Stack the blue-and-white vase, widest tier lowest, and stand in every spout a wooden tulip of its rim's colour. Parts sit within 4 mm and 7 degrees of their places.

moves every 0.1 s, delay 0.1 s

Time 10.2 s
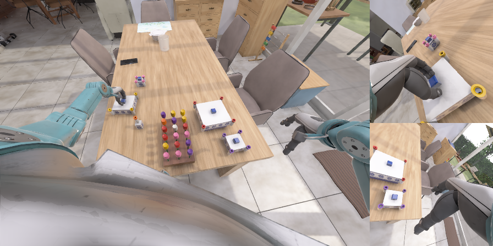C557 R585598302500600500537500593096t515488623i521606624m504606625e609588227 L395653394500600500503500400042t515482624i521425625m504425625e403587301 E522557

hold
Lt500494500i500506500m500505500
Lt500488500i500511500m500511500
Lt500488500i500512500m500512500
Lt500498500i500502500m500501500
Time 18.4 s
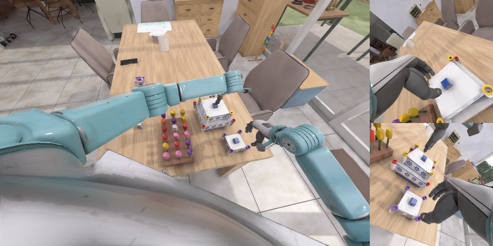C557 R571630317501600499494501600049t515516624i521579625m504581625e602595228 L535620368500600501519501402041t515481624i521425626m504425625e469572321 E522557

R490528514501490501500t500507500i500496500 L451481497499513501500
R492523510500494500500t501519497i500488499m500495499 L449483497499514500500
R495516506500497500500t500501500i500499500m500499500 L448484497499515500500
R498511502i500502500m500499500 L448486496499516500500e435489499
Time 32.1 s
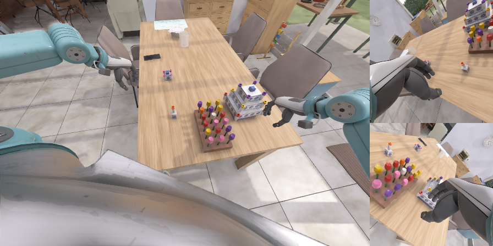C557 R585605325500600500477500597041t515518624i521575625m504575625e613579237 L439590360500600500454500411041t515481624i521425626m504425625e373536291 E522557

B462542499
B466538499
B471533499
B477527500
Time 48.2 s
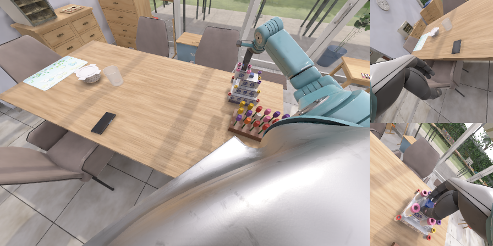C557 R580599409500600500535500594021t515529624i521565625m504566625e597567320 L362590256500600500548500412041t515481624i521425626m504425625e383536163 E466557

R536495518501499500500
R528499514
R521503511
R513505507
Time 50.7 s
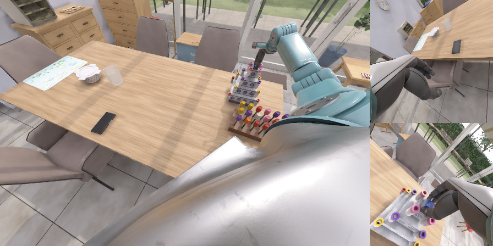C557 R600606419501600501534499594021t515529624i521565625m504566625e594565323 L362590256500600500548500412041t515481624i521425626m504425625e383536163 E466557

R500504500
hold
hold
hold
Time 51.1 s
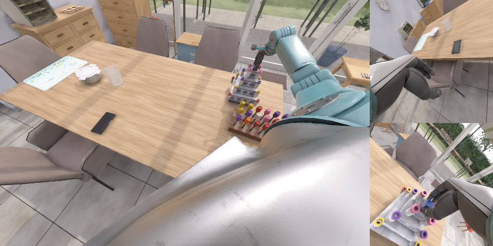C557 R600608419501600501534499594021t514529624i521565625m504566625e594566323 L362590256500600500548500412041t515481624i521425626m504425625e383536163 E466557

R500501500t501507498i500495498m500498499
Rt501500500i500499500m500499500
Rt500499500i500501500m500501500
Rt500498500i500502500m500502500
Rt500498500i500502500m500503500
Rt500497500i500503500m500503500
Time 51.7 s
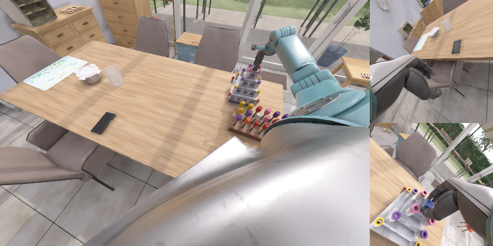C557 R600608419501600501534499594025t515527624i521567625m504568625e594566323 L362590256500600500548500412041t515481624i521425626m504425625e383536163 E466557

Rt500492500i500508500m500508500
Rt500488500i500511500m500511500
hold
hold
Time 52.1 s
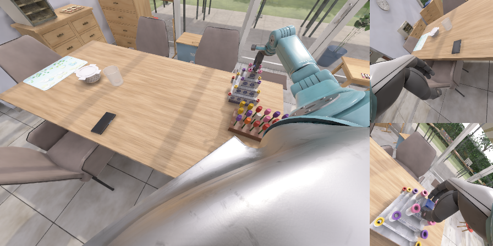C557 R600608419501600501534499594043t514518624i521576625m504577625e594566323 L362590256500600500548500412041t515481624i521425626m504425625e383536163 E466557

Ri500502500m500501500
Rt501499500
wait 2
R500496500
R500491500
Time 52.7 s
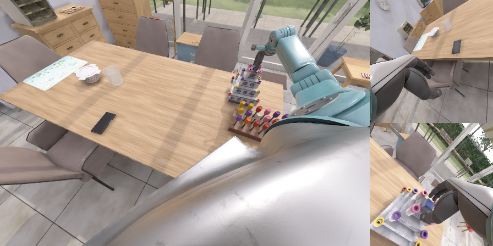C557 R600608419501600501534499594050t515514624i521579625m504580625e594566323 L362590256500600500548500412041t515481624i521425626m504425625e383536163 E466557

R500485499
R499480498500499500500
R497481493500497500500e511490494
R492486485500496500500
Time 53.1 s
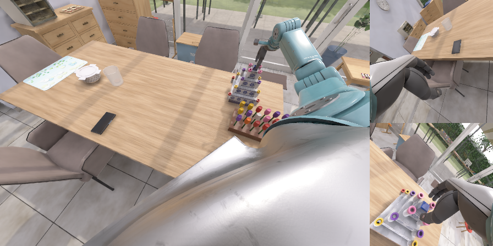C557 R599601419501600501533498594050t515514624i521579625m504580625e595564323 L362590256500600500548500412041t515481624i521425626m504425625e383536163 E466557

R486494474500493500500e516509478
R481501463499489501500e512525471
R481507456499487501500e509532465
R481511452499485500500
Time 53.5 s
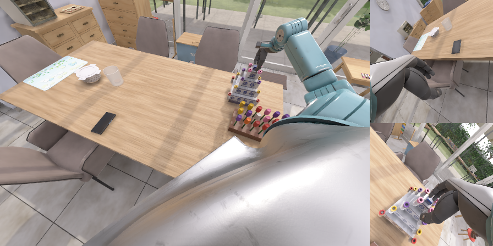C557 R593599406500600501521499598050t515514624i521579625m504580625e601567314 L362590256500600500548500412041t515481624i521425626m504425625e383536163 E466557

R482514451499483500500
R482516452499481500500
R482517454499481500500
R483517456499481500500
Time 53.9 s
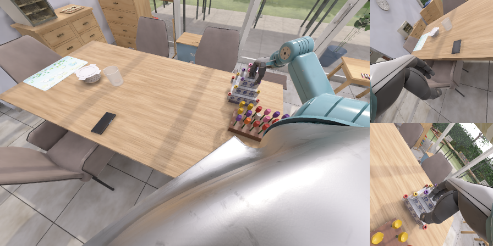C557 R585605385501600501495499600050t515514624i521579625m504580625e604580297 L362590257500600500548500412041t515481624i521425626m504425625e383536163 E466557

R483517458499481501500
R483518459499481501500
R483518459499481501500
R483517459499481500500
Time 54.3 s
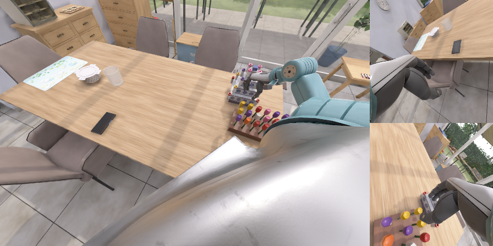C557 R578612367500600501468499595050t515514624i521579625m504580625e604586280 L362590257500600500548500412041t515481624i521425626m504425625e383536163 E466557

R483517459499481500500
R482517459499481501500
R481517459499481501500
R480518458500481500500
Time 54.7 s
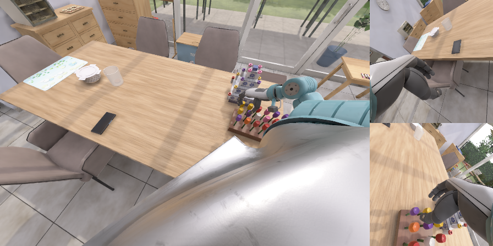C557 R570619349500600501442499582050t515514624i521579625m504580625e604588265 L362590257500600500548500412041t515481624i521425626m504425625e383536163 E466557

R478519456499481500500
R476518455499482500500
R475518457499484500500
R475518461499486501500
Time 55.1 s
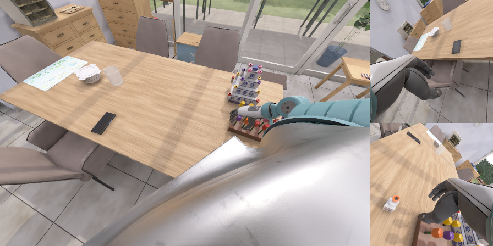C557 R561627330501600501422500563050t515514624i521579625m504580625e602586251 L362590257500600500548500412041t515481624i521425626m504425625e383536163 E466557

R477518467499489501500
R481517475500492500500
R487515484500495500500
R494513493
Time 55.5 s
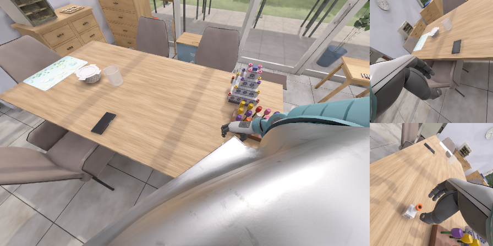C557 R552635317500600501414500551050t515514624i521579625m504580625e599584241 L362590257500600500548500412041t515481624i521425626m504425625e383536163 E466557

R499510498499499500500
R500505500
hold
R500500500
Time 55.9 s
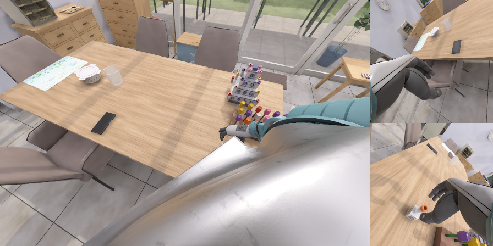C557 R551638316500600500413500549050t515514624i521579625m504580625e598585240 L362590257500600500548500412041t515481624i521425626m504425625e383536163 E466557

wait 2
R501502500500498501500
R502504500501497501500
R502509500501497500500
R501514499
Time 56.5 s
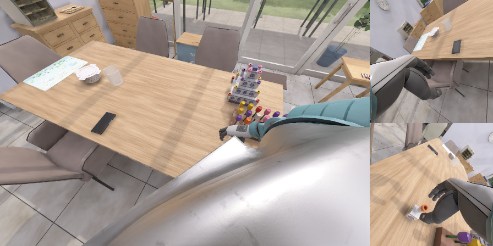C557 R551639316499600500412499547050t515514624i521579625m504580625e598585241 L362590257500600500548500412041t515481624i521425626m504425625e383536163 E466557

R500520500500499500500e493508500
R500525500
R500528500
R500528500
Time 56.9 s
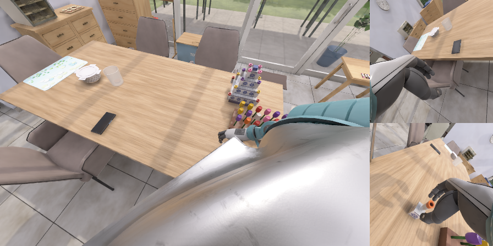C557 R551647316500600500411499545050t515514624i521579625m504580625e596587241 L362590256500600500548500412041t515481624i521425626m504425625e383536163 E466557

R500523500
R500517500
R500510500
R500505499
